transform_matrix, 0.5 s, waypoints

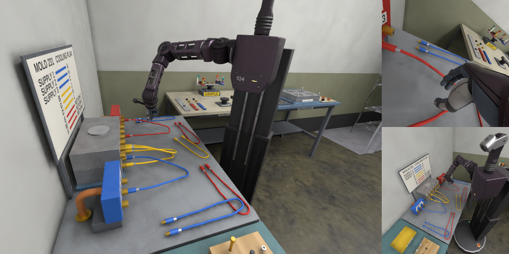R 199 -528 106, 12 -5 -99, -87 -49 -8, 26, tips 13 20 104, 20 59 105, 5 59 105, -8 34 55, -18 33 50. Base. Camera 909 234 572, -76 -49 -44, -57 82 7
matrix: 0.480 -0.869 0.118 0.199 -0.871 -0.488 -0.051 -0.528 0.102 -0.078 -0.992 0.106; gripper: 0.026; thumb: 0.013 0.020 0.104; index: 0.020 0.059 0.105; middle: 0.005 0.059 0.105; ring: -0.008 0.034 0.055; little: -0.018 0.033 0.050
base: 0.000 0.000 0.000

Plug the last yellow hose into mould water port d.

matrix: -0.105 -0.994 -0.021 0.170 -0.992 0.106 -0.066 -0.343 0.068 0.014 -0.998 0.097; thumb: 0.014 0.020 0.104; middle: 0.006 0.059 0.105
